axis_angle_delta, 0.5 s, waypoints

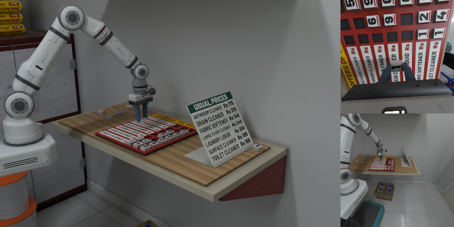R 576 -59 954, 1 0 -100, -96 -29 -1, 33. Base. Camera -110 -1522 1501, 47 82 -31, 86 -50 -1

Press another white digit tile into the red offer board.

position: 3.3 -7.1 -3.1; rotation: -0.47 -0.15 -0.87 0.9; gripper: 2.4
base: 0.0 0.0 0.0
